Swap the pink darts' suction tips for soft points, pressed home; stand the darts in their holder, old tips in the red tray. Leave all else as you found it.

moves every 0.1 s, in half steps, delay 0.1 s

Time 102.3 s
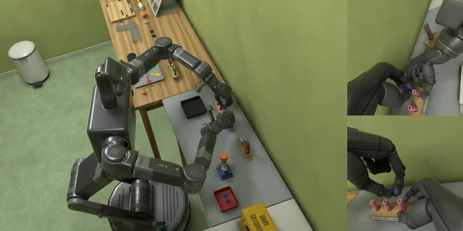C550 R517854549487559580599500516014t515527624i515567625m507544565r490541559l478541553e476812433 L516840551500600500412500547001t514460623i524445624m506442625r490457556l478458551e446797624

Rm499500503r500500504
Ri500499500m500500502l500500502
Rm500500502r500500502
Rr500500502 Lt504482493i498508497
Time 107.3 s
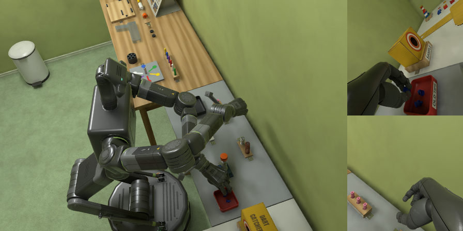C550 R527813518495593537583483553015t515526625i515568625m507543574r490540566l479539559e468753423 L506849435537591480435541564001t514460624i523446625m504442625r490457556l478458551e469819541

L488538497
L494534500t500487495i498507497m501510495
L500522502t500495498i499502499m501504498e498504500
L498508502t500501500i500499500m500499500e500498500
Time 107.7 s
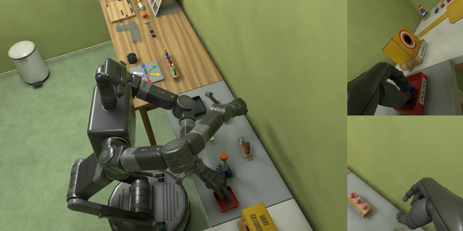C550 R527813518495593537583483553015t515526625i515568625m507543574r490540566l479539559e468753423 L503856434537591480435541564002t513461624i523446625m505442625r490457556l478458551e467823539

Lt500501500i500498500
Lt500502500i500498500m499498500
Lt500502500i500497500m500498500
Lt501507500i500493500m500494500r500501501l500501501
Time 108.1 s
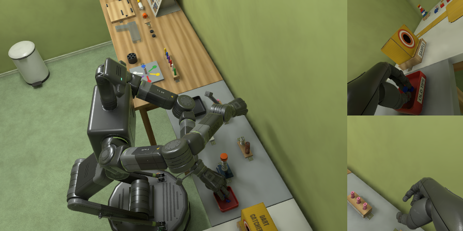C550 R527813518495593537583483553015t515526625i515568625m507543574r490540566l479539559e468753423 L503856434537591480435541564006t513463624i524444625m504439625r490457556l478458551e467822539

Lt501507500i500491500m501493500r500502504l500500503
Lt501506500i500494500m502495500r500501503l500501504
Lt501503500i500497501m502500500r500501507l501502506
Rt500504500i500497500 L498494502m501503500r500501505
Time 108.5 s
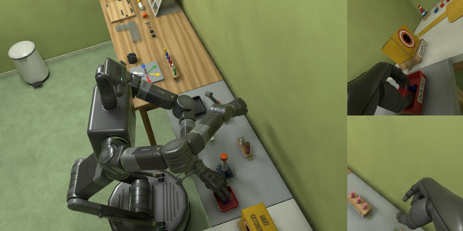C550 R527813518495593537583483553015t515526625i515568625m507543574r490540566l479539559e468753423 L503856434537591480435541564021t514470624i524436625m505433625r490459559l478459554e467822539

Rt500506500i500495500 L498470502r500501505l500501502
Rt500506500 L494444506l500500502
Rt500502500i500499500 L477434525500502502500r500500502
Rt501507498i501493498m500500499r500500499 L458442548498502504500e520478547
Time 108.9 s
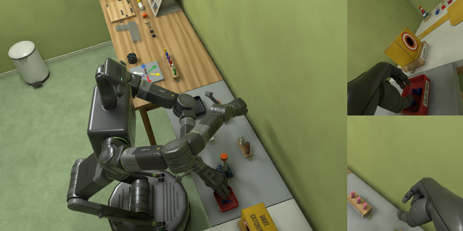C550 R527813518495593537583483553007t515531625i515564625m507543574r490540566l479539559e468753423 L503850435537591480435541564020t515470624i524435626m506436625r490460565l478460558e468821540

Rt500501500i500498500m499500500r501500500 L440454573496502506500e527468569
Rt501506498i501494498r500500499 L431464591496502508500l501501501e524470583
Rt501512496i502489496m500500497r500500497l500500498 L435474607498502510500e515484599
Rt500498501i500501501m500500501r500500501l500499500 L446480615497502512500e503498608
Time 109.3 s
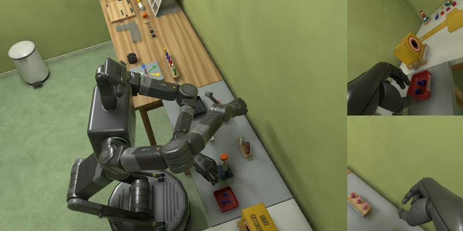C550 R527813518495593537583483553001t516535624i516559624m506543574r490540566l479539559e468753424 L492842449533592477434540564020t515470624i524435626m506436625r490460566l479461560e472816552

Rm500500501r500500501l500500501 L466484622495502512500e494500620
Rt499492502m500500502 L478488625495502514500e480510629
L486492629495502514500
L488492630495502512500
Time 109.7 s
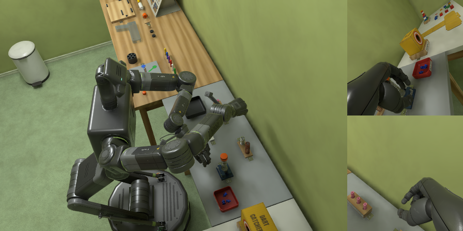C550 R527813518495593537583483553004t515533624i516561626m506543574r490540566l478539560e468753423 L485839472526593474432537564020t515470624i524435626m506436625r490460566l479461560e471816574

L490494630495502512500
R494502502498498498500 L492494630495502512500e435476643
R476520503487492489500 L498498628495502512500e421466640
R456542504475484483500e493474524 L504500628496502510500e407458634
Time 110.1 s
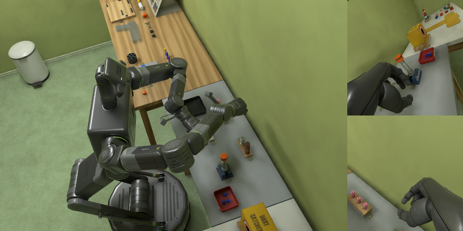C550 R527813518496593536583483553005t515533624i516561626m506543574r490540566l478539560e468753423 L484838497519594471430534563020t515470624i524435626m506436625r490460566l479461560e461815601

R434564505467478476500e499486520 L508504629496502510500
R422578506465478476500e509508514 L512506627495502512500
R410576506463476472500 L516508625497502512500
R404568507461474470500 L520508625498502510500
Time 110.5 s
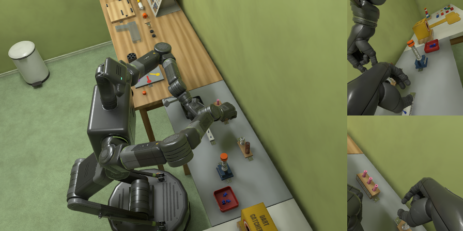C550 R514826519506599515572485567005t515533624i516561626m506543574r490540566l478539560e467750427 L485839521512594468429531563020t515470624i524435626m506436625r490460566l479461560e442807625

R412572506461474472500 L518510625496502510500
R430582505465478476500 L518508623496502510500
R452586502475484483500 L518508623496502510500
R472576501485488487500e531560528 L520508623496504510500
